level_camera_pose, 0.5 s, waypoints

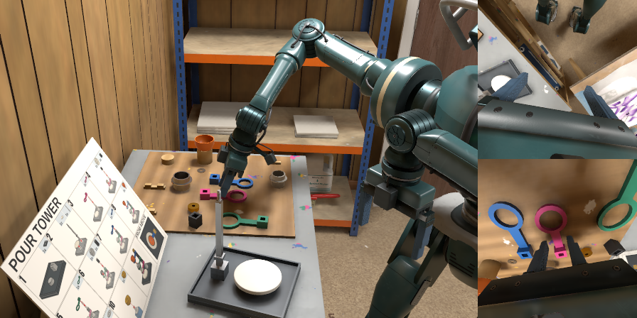R -33 713 1128, -33 94 0, 1 0 -100, 36. L 279 556 726, 0 100 0, 60 0 -80, 110. Base. Camera 754, 1 49 87, 100 -1 0
R492678532467594500501500400036 L570639432500600500560500420110 B500500500

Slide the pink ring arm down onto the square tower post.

R492683532467594500501500400036
